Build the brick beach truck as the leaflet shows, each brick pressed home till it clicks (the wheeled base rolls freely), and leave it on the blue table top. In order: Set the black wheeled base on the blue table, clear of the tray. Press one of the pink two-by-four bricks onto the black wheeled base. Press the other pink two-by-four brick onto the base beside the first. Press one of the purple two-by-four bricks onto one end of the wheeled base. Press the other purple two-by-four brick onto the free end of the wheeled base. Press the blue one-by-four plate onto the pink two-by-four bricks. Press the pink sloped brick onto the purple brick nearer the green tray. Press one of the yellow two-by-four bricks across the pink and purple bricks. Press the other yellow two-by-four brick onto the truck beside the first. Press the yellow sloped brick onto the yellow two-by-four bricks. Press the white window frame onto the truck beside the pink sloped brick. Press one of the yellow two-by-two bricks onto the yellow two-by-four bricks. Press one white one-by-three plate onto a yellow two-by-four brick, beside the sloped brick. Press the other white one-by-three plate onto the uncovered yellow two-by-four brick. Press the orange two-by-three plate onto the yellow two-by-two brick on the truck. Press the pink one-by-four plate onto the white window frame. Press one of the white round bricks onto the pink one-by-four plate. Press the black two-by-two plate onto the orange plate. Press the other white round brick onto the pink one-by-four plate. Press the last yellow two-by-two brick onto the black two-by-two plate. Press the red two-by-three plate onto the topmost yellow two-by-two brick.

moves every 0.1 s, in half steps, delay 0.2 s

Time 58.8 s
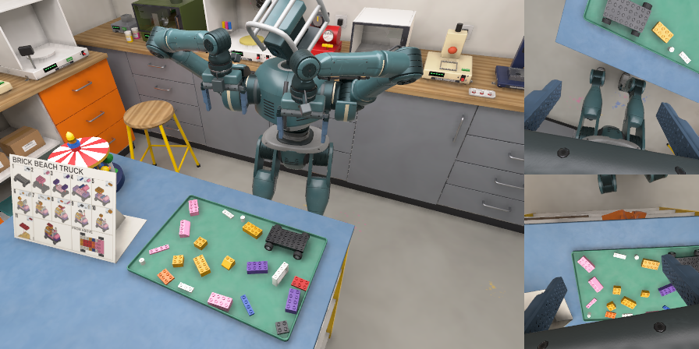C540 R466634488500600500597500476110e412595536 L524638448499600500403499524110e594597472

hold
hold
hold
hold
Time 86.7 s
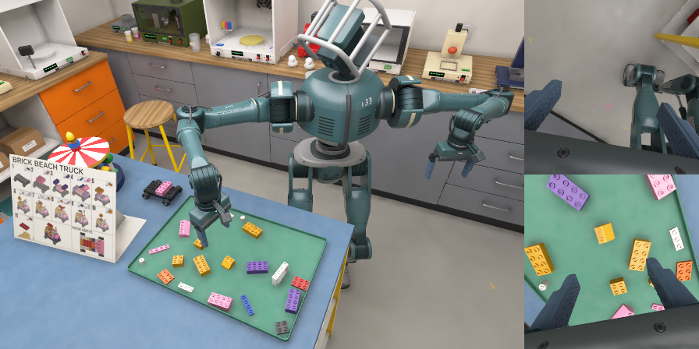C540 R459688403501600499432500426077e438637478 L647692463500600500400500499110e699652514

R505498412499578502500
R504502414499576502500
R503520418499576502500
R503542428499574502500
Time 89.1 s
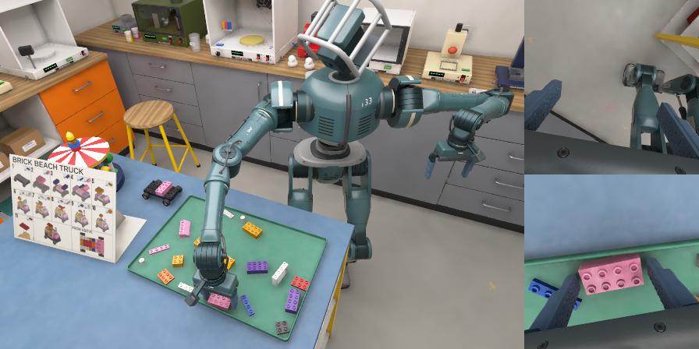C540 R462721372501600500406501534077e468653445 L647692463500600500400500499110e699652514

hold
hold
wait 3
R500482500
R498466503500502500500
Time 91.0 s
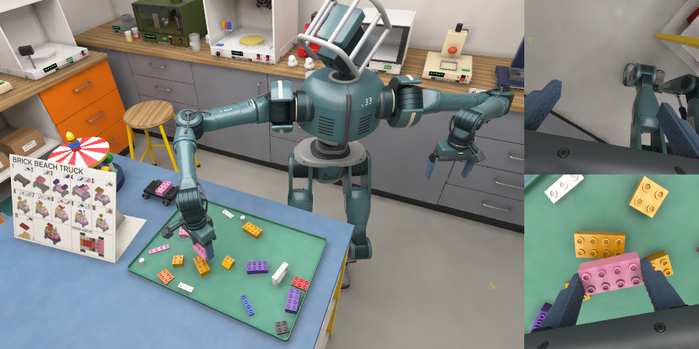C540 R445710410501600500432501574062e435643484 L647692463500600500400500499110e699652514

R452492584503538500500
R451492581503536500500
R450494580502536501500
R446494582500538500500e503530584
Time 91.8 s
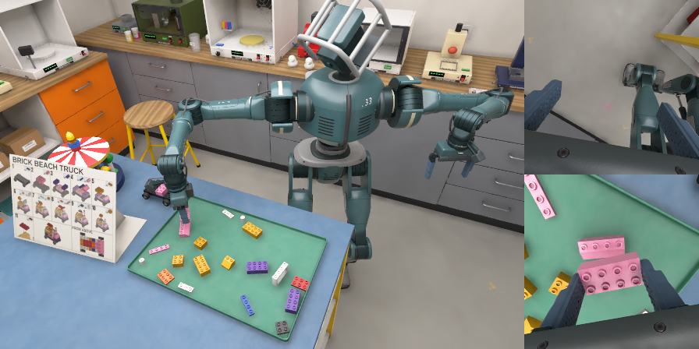C540 R425707445501600499480501598062e430653520 L647692463500600500400500499110e699653514

R438494573502538501500e515518552
R436494572502536501500e515520545
R436492572500536500500e515516540
R436492575500536500500e514512537
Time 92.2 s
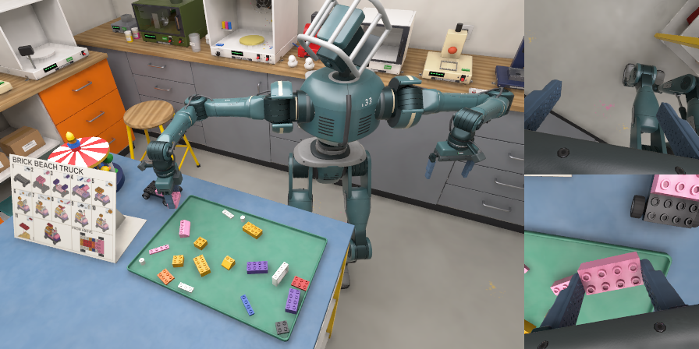C540 R413706461500600500508500600062e432657533 L647692463500600500400500499110e699653514

R434494578502534501500e514506534
R432498577502530501500e512504527
R441508566502518501500e510504520
R455518551502508501500e509504517
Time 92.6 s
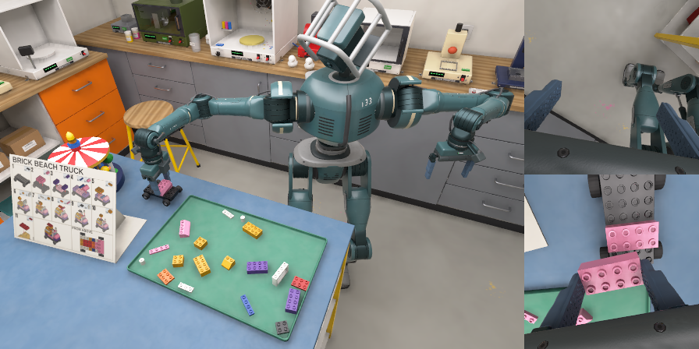C540 R399704477501600500533500594062e436659541 L647692463500600500400500499110e699653514

R476514527e504500508
Re502500504
R500500500
hold
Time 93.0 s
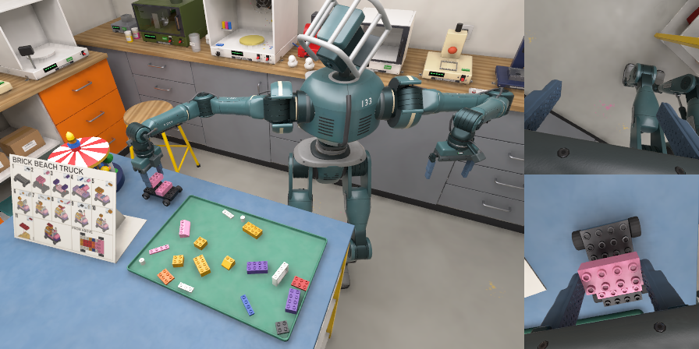C540 R389707488501600500542500591062e437660544 L647692463500600500400500499110e699653514

R500502500
R496520502497500500500
R493534502
R493528502
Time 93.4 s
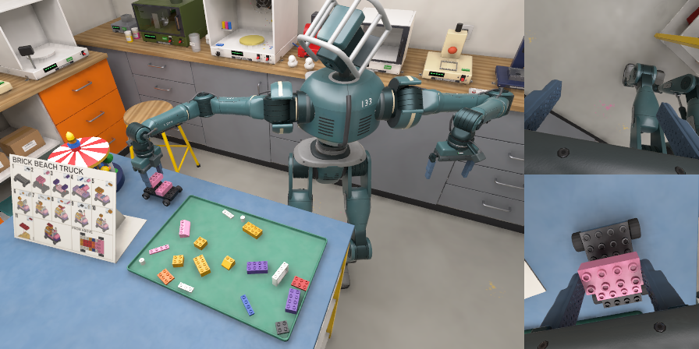C540 R389707488500600500541499591062e437660544 L647692463500600500400500499110e699653514

R497510500
hold
hold
R504504498
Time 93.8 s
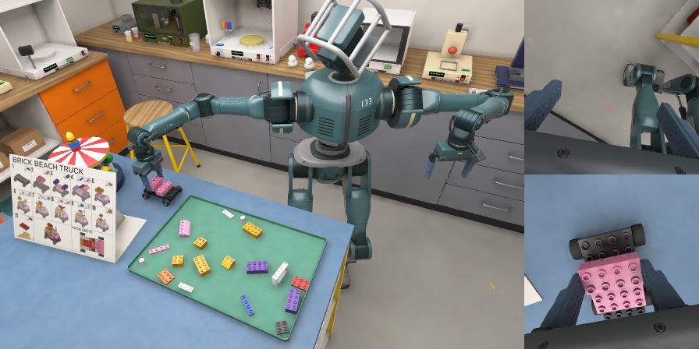C540 R388712488500600499541501591062e437660545 L647692463500600500400500499110e699653514

R509508495
R511508496
R508506496
R504508498498500499500
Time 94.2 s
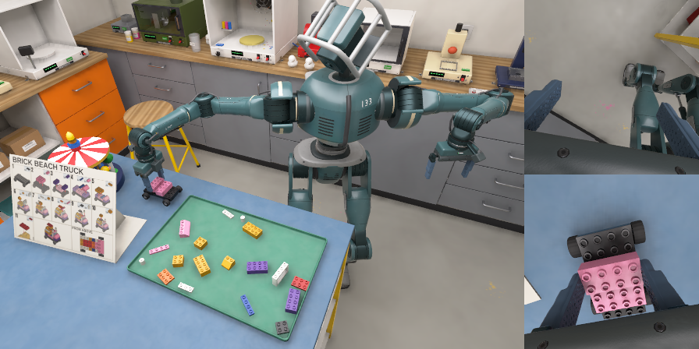C540 R390713488500600499541501591062e438661545 L647692463500600500400500499110e699653514

R500510500e503510500
R499510502
R499512502
R499516502
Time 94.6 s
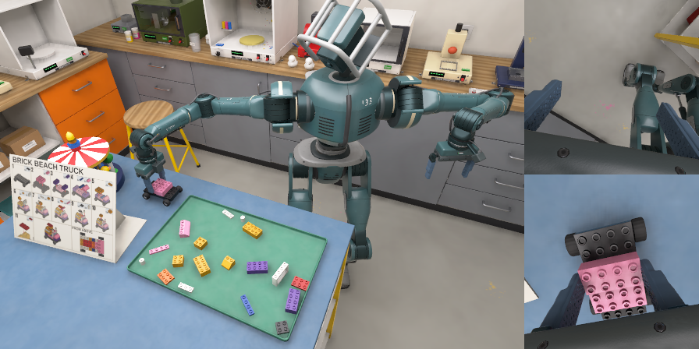C540 R390714487501600499541501591062e438662545 L647692463500600500400500499110e699652514

R499518502
R499522502
R498526503
R498530503
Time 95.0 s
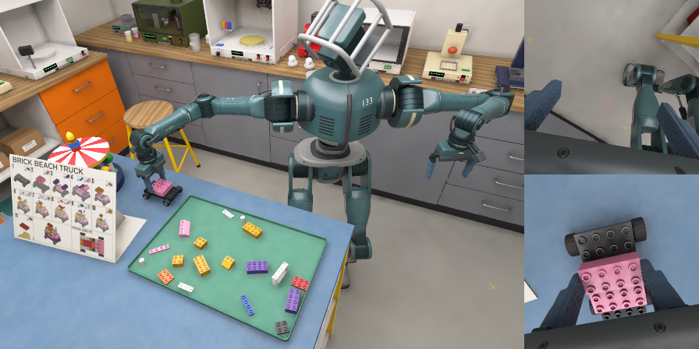C540 R391714487501600499541500591062e438662545 L647692463500600500400500499110e699652514

R498532503
R496532502
hold
hold
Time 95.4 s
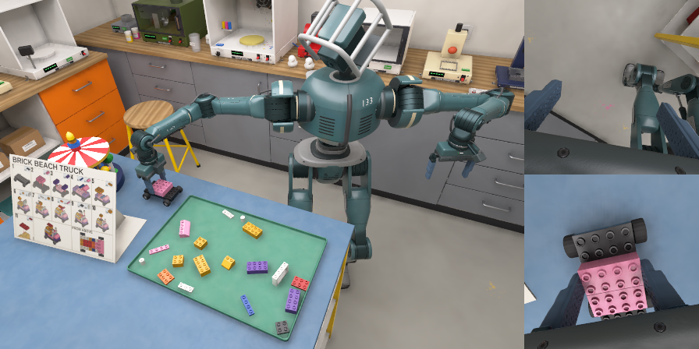C540 R391715487501600499541501591062e438662545 L647692463500600500400500499110e699652514

hold
R496516502
R498508503
R499504502
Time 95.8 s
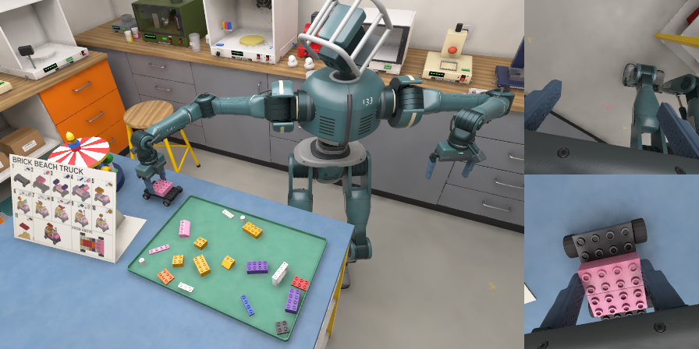C540 R391715487501600499541501591062e438662545 L647692463500600500400500499110e699652514

R500502500500500500510
R500500500
hold
hold
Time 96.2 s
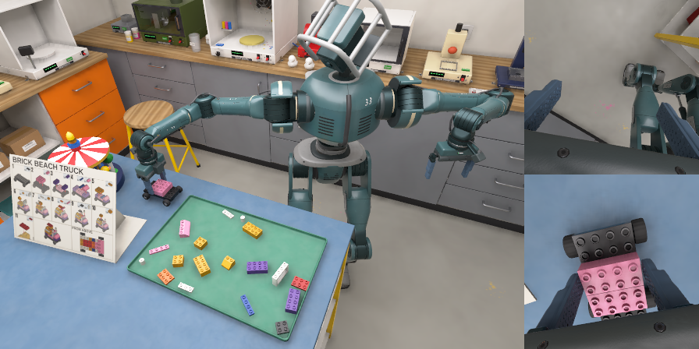C540 R390715487501600499541501591072e438662545 L647692463500600500400500499110e699652514

R500498500
R500480500
R504460495500498500505
R526456477500492500500e498500496
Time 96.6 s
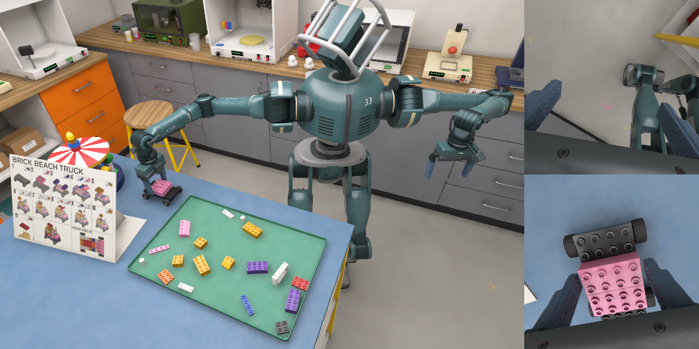C540 R390715487501600499541501591072e438661545 L647692463500600500400500499110e699652514

R551464454500484500500
R570478433500470500500
R583492423500454500500
R589500419500444500500e486496469
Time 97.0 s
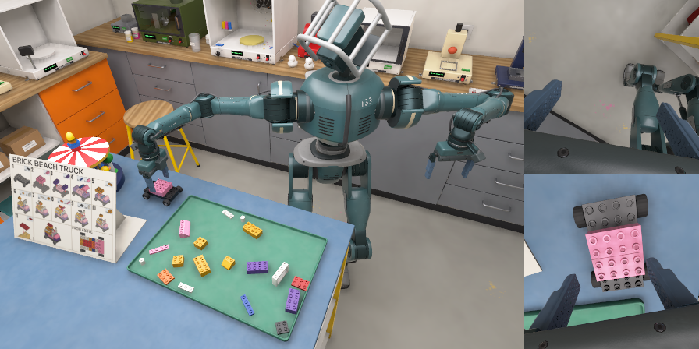C540 R397706481500600499534501594077e437661544 L647692463500600500400500499110e699652514

R593502418500440500500
R590500418498440499500
R590500421500440497500
R591502419501440498500
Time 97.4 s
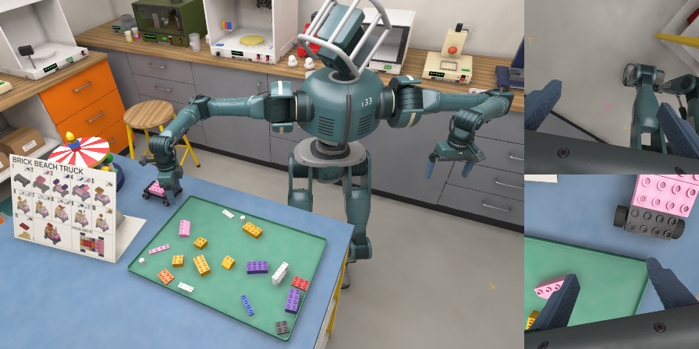C540 R416706464500600499494501600077e434659538 L647692463500600500400500499110e699652514

R589502419500442500500
R590500418500440500500
R589500419500440500500
R589500419498440499500
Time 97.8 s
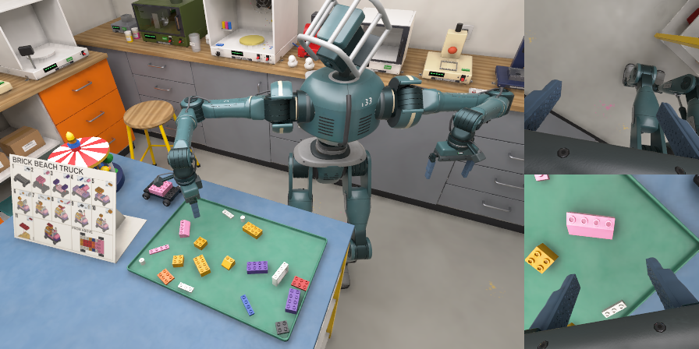C540 R435706447500600499452501588077e430653524 L647692463500600500400500499110e699652514

R587502421500442500500
R589500419500442500500
R589500419500440500500e523470393
R590500421500440500500e532468391
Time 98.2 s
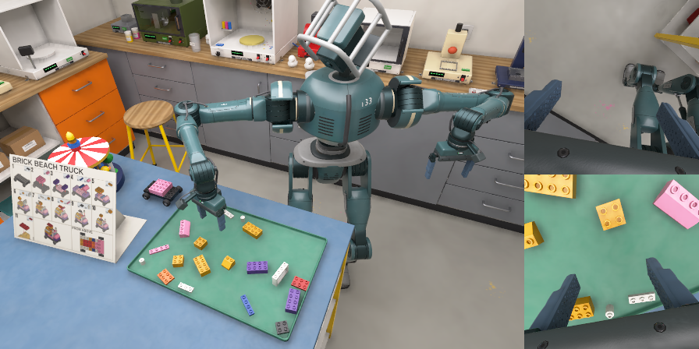C540 R454706430500600500419500559077e430647504 L647692463500600500400500499110e699652514

R590500418500442500500e541470392
R591502419500446500500e550480394
R587504421500452500500e555486404
R576514432498466499500e554494418
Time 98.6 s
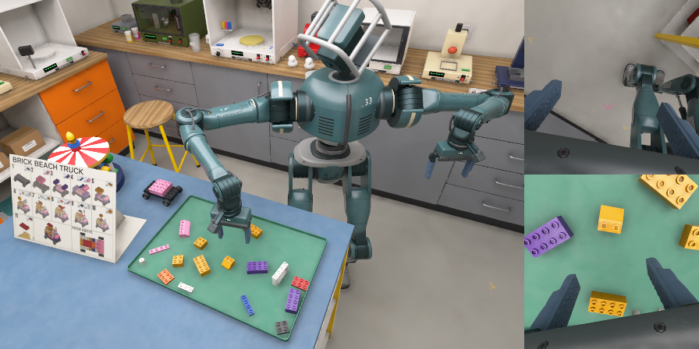C540 R473706413499600501402499519077e436641481 L647692463500600500400500499110e699652514

R559524447498482499500
R535518469
hold
R500500500
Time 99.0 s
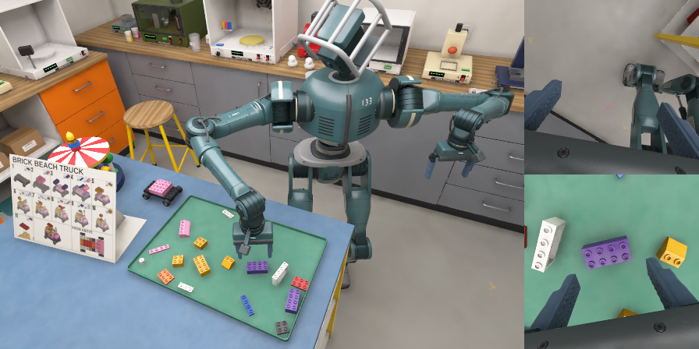C540 R488709400500600501400500498077e447640463 L647692463500600500400500499110e699652514

hold
hold
hold
R497522498
R498542496
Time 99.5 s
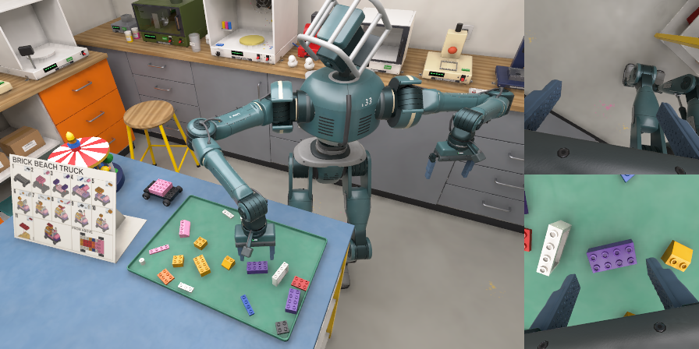C540 R488709400500600500400500498077e449640461 L647692463500600500400500499110e699652514

R498554499
R500550500
R498536499
R498518499
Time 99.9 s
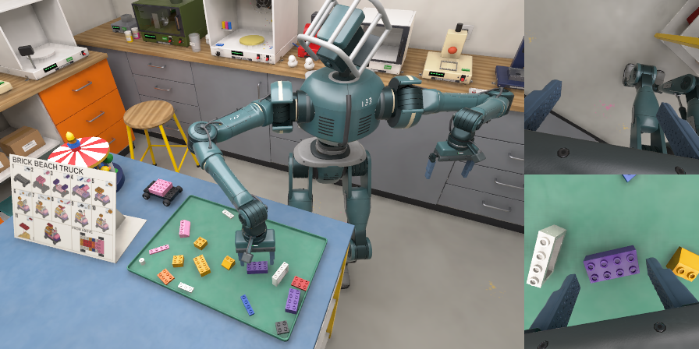C540 R488716399500600500400500498077e449643460 L647692463500600500400500499110e699652514

R500506500
hold
hold
R500500500501500498474
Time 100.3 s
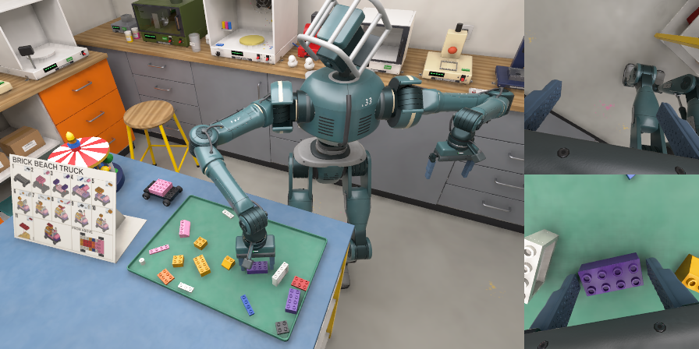C540 R488721399500600500400500498077e450645460 L647692463500600500400500499110e699652514

hold
hold
hold
hold
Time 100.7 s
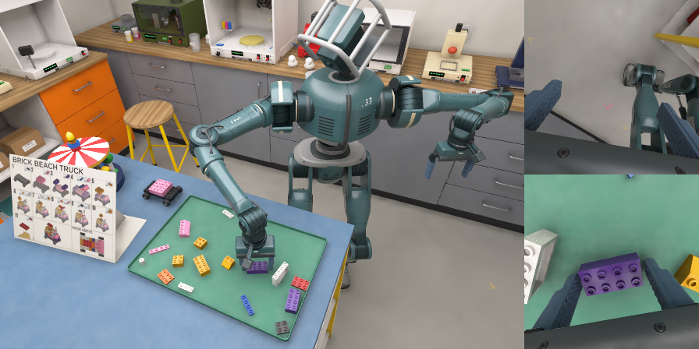C540 R488721399501600500400501498068e450645460 L647692463500600500400500499110e699652514

hold
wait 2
R492470507
R482442516
R459436539500492500500
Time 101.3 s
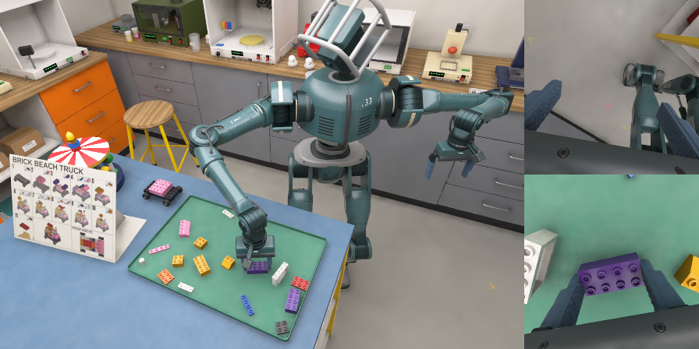C540 R487721399500600501400500498062e450645460 L647692463500600500400500499110e699652514

R439454561500484500500
R424472575500476500500
R420486579500468500500
R420492579500466500500
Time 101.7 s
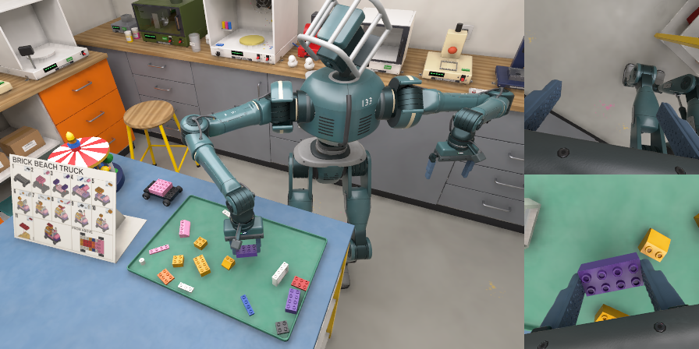C540 R478709409500600499400500490062e442642470 L647692463500600500400500499110e699652514

R420494579500464500500
R419494581502464501500
R419494581502464501500
R419494581500464500500
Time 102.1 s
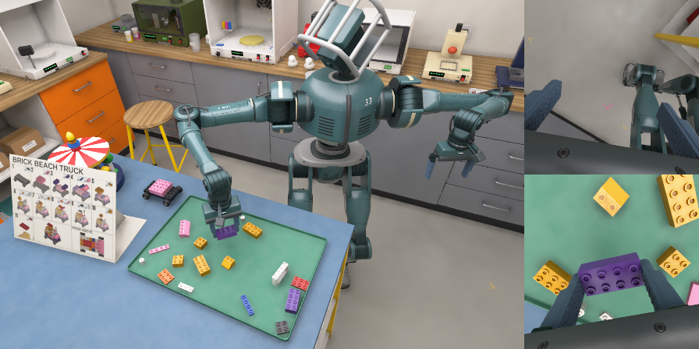C540 R461708426501600499406500465062e432645492 L647692463500600500400500499110e699652514

R417494580500464500500
R420494579502464501500e506532596
R420492579502464501500e512534585
R420492579500462500500e517534582
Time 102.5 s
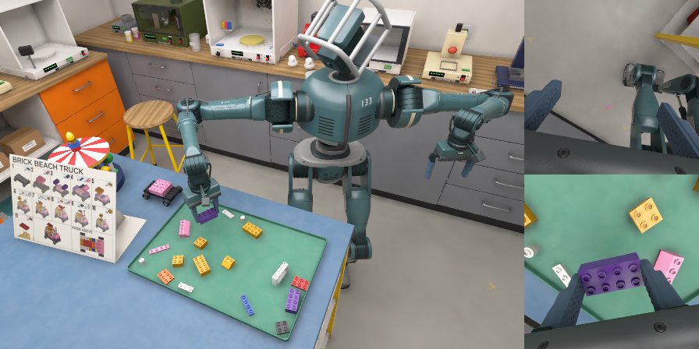C540 R441706445501600499420500440062e430652519 L647692463500600500400500499110e699653514

R418494578500464500500
R418494578502464501500
R420494579502464501500
R420494579502466501500e522514553
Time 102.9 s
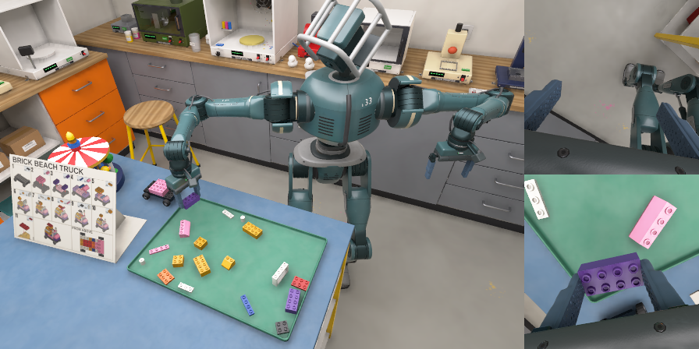C540 R424705462501600498439499421062e434658536 L647692463500600500400500499110e699652514

R421498578500470500500e521514544
R433508567500478500500e517510534
R448518550
R471516528502496501500
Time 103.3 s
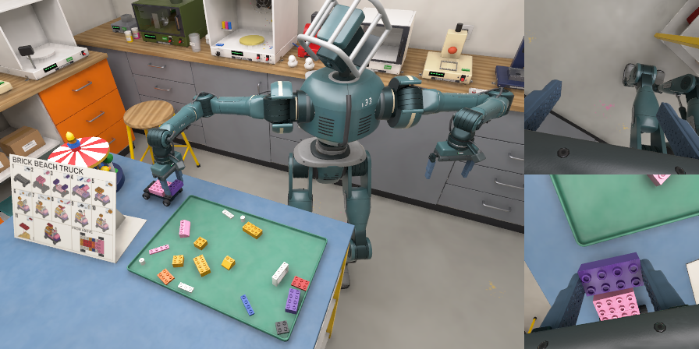C540 R408705478502600498457499410062e438660546 L647692463500600500400500499110e699653514

hold
R500500500
hold
R501502498
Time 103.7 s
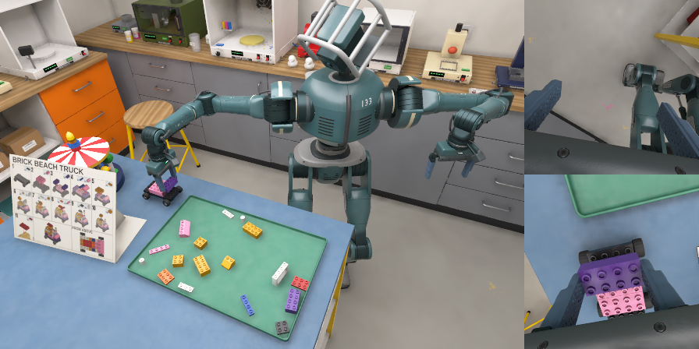C540 R404707481501600499458499409062e439660547 L647692463500600500400500499110e699653514

R507518495499500502500
R513532493
R511526496
hold
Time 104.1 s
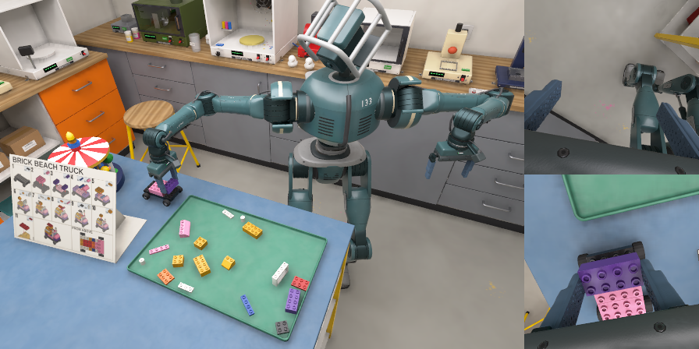C540 R405709481501600498458499409062e439660548 L647692463500600500400500499110e699653514

hold
hold
R493504502503498500500
R489510504
R489510504
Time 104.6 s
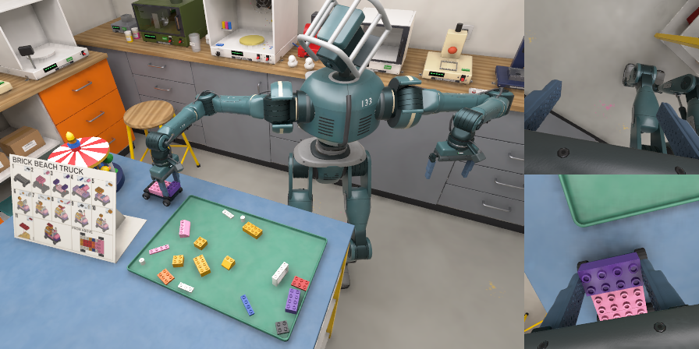C540 R406712480501600498458499409062e439660548 L647692463500600500400500499110e699653514

R495506503
R498506503e503508502
R499508502
R498510499
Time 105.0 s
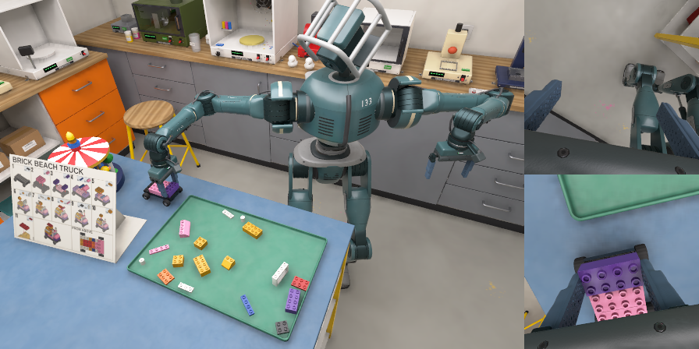C540 R404714481501600499459500409062e439660548 L647692463500600500400500499110e699653514

R500510500
R500514500
R500516500
R499520502
